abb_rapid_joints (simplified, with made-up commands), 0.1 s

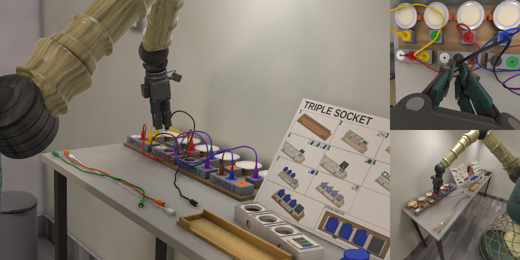R joints 135 19 25 96 -55 -41 92, 853 -189 976, 26 -3 -96, -73 -66 -18, 12. Torso joints 600. Camera -924 -935 1422, 91 33 -24, 35 -94 4
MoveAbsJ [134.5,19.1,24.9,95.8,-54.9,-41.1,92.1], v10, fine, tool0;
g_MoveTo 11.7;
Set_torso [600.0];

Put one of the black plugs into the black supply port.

MoveAbsJ [133.5,14.3,21.9,96.3,-60.4,-39.2,92.4], v200, fine, tool0;
g_MoveTo 0.0;
